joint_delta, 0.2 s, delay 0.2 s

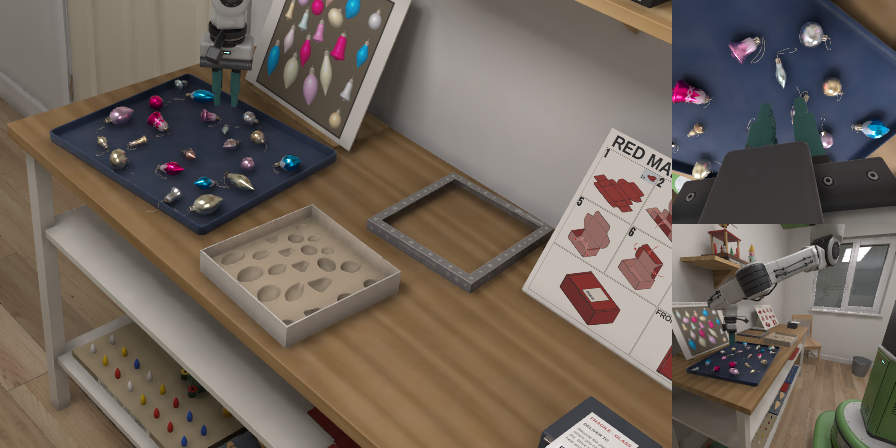R joints -63 66 103 85 -67 -76 -75, 782 112 93, 0 0 -100, 74 -67 0, 21. Torso joints 548. Base. Camera -292 -1285 1087, 57 57 -59, 75 -66 9

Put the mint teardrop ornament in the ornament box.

R502481504469511516515500 B500500500
